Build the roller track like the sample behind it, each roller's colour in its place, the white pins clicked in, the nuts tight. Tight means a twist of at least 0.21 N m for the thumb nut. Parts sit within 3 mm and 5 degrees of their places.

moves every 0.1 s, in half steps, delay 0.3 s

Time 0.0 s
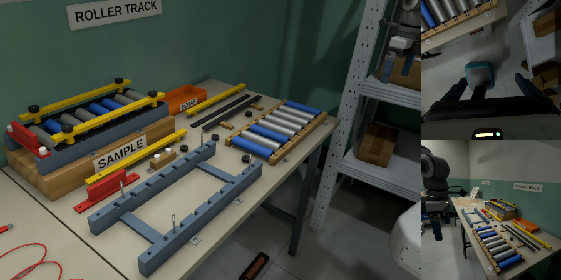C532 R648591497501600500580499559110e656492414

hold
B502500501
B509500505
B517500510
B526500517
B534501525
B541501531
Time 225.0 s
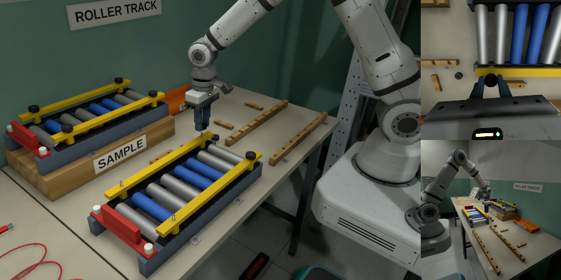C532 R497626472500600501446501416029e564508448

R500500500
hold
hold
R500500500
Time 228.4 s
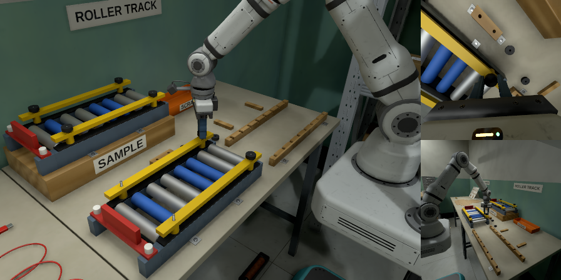C532 R497631472500600501493499600029e561510449

R500502500500614500500
R500502500500614500500
R500502500500616500500
R499502498500616500500
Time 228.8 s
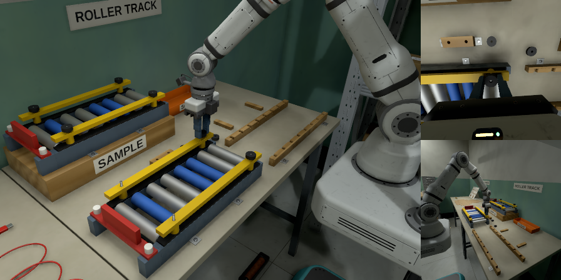C532 R497631472500600501566500575029e561510449

R499502498500614500500
R499502498500614500500
R499502498500614500500
R499502498500616500500
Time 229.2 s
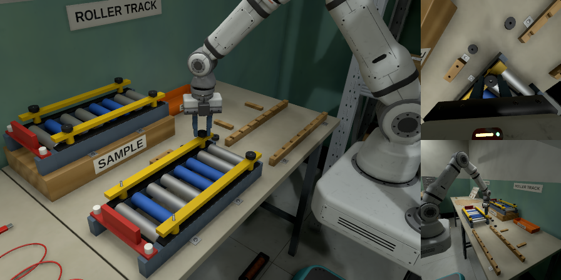C532 R497631472500600501600500506029e561510449

R499502498500616500500
R499502498500614500500
R499502498502614499500
R499502498502608499500
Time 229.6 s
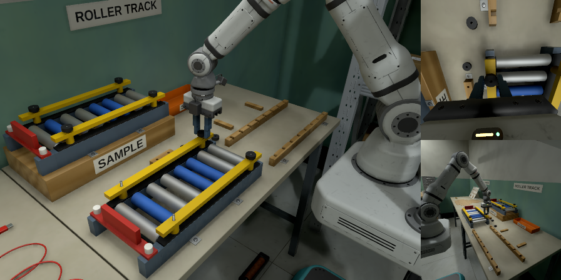C532 R497631472500600501575500434029e561510449

R499502498500572500500
hold
hold
hold
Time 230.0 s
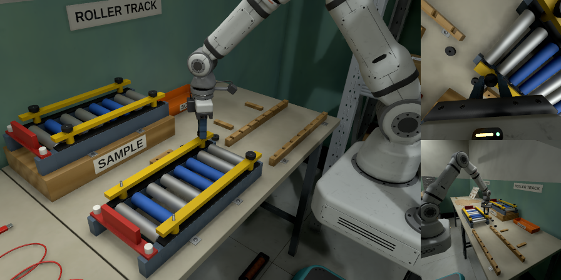C532 R497631472500600501507501400029e561510449

R500500500
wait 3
R500502500500490500510
R500502500500472500508
R498502501500438500500
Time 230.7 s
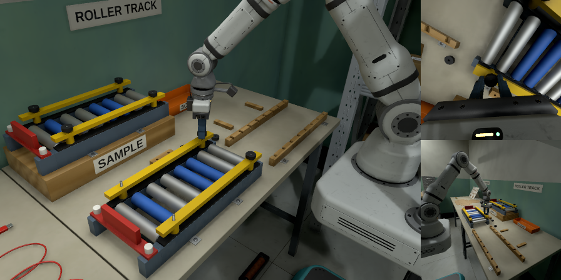C532 R497631472500600501495501400029e561510449

R497502499500406500500
R500500500500388500500
R502500499500384500500
R502500499500384500500
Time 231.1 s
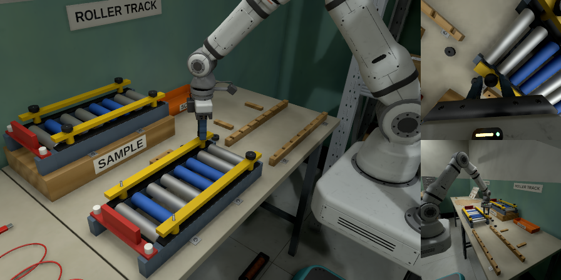C532 R496632472500600501523501403037e560510449

R500500500500384500500
R500498500500384500500
R500498500499384498500
R500500500499384498500
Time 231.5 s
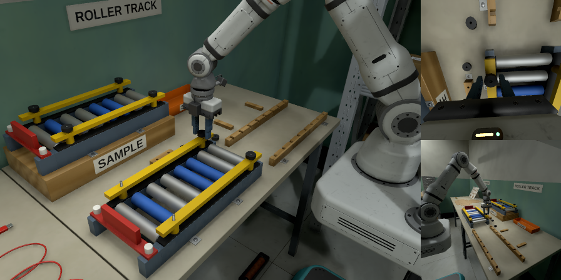C532 R497632472500600501586501449037e560510449

R500500500500384500500
R500500500500384500500
R502498499500384500500
R500500500499384498500
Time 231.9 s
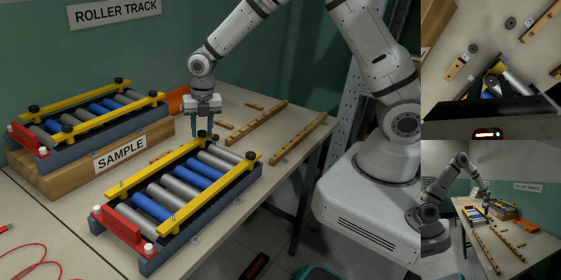C532 R496632472500600501596499527037e560510449

R500500500499384498500
R500500500500384500500
R500500500500384500500
R500500500500384500500
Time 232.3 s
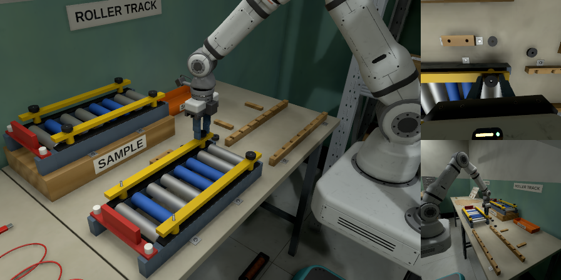C532 R496632472500600501547499588037e560510449

R500500500500384500500
R500500500500384500500
R502498499500384500500
R500500500499384498500
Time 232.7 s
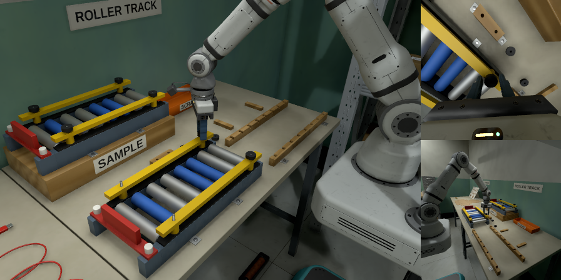C532 R496632472500600501468499595037e560510449

R500500500499384498500
R500500500500384500500
R500498500500384500500
R500498500500384500500
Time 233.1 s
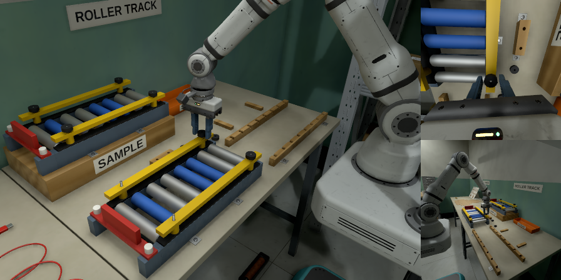C532 R496632472500600501410500543037e560510449

R500500500500384500500
R500500500500382500500
R502500499500390500500
R500500500500428500500
